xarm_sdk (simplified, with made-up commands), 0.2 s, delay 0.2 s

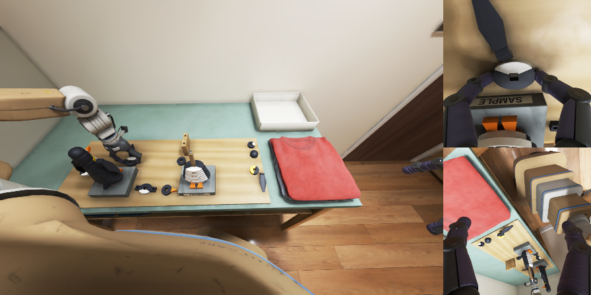R 333 -318 1065, -10 26 -96, -97 17 15, 126, tips 0 -74 146, 0 74 147. L 287 527 804, 0 1 -100, 32 -95 -1, 56, tips 0 32 145, 0 -41 146. Base. Head 20 52. Camera 91 26 1359, 58 21 -79, 34 -94 0
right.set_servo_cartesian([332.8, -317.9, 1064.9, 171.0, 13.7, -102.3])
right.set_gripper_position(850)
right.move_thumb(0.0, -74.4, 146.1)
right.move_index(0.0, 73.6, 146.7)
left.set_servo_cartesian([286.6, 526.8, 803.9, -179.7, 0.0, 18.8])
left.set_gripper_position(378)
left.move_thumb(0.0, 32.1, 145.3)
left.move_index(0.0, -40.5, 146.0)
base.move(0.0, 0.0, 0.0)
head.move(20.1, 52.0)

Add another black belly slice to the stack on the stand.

right.set_servo_cartesian([333.0, -317.4, 1065.0, 171.0, 13.7, -102.3])
left.set_servo_cartesian([291.1, 521.1, 823.2, -179.7, 0.1, 20.7])
left.set_gripper_position(270)
left.move_thumb(0.0, 5.2, 136.1)
left.move_index(0.0, 3.1, 132.0)
base.move(0.1, -0.1, 0.0)
head.move(19.9, 52.0)
